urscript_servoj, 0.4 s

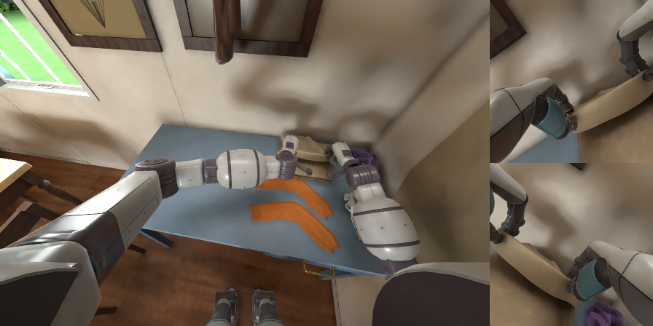R joints 0 30 5 112 12 -39 21, 637 -422 913, 51 -5 -86, 85 -9 51, 0, tips 22 51 152, 30 71 155, 6 68 153. L joints 60 12 -89 94 -14 -68 85, 676 -225 915, 50 -12 -86, -83 21 -51, 1, tips 23 -50 152, 29 -71 155, 6 -71 155. Torso joints 568. Base. Head 0 52. Camera 103 0 1541, 61 0 -79, 0 -100 0
servoj([-0.0039, 0.5315, 0.0826, 1.9500, 0.2080, -0.6738, 0.3676]) # right
rq_move(255) # right
set_thumb([0.022, 0.051, 0.152]) # right
set_index([0.030, 0.071, 0.155]) # right
set_middle([0.006, 0.068, 0.153]) # right
servoj([1.0553, 0.2141, -1.5494, 1.6349, -0.2378, -1.1955, 1.4875]) # left
rq_move(253) # left
set_thumb([0.023, -0.050, 0.152]) # left
set_index([0.029, -0.071, 0.155]) # left
set_middle([0.006, -0.071, 0.155]) # left
set_torso([0.568])
set_base([0.000, 0.000, 0.0000])
set_head([0.0011, 0.9085])

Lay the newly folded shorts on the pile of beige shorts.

servoj([-0.0817, 0.4834, 0.1075, 1.9580, 0.1565, -0.5691, 0.3638]) # right
set_thumb([0.024, 0.074, 0.142]) # right
set_index([0.029, 0.051, 0.147]) # right
set_middle([0.006, 0.062, 0.150]) # right
servoj([1.0089, 0.2287, -1.5875, 1.6546, -0.3571, -1.2088, 1.5559]) # left
rq_move(255) # left
set_thumb([0.025, -0.074, 0.142]) # left
set_index([0.029, -0.052, 0.147]) # left
set_middle([0.006, -0.063, 0.151]) # left
set_base([0.000, 0.000, 0.0001])
set_head([0.0031, 0.9085])
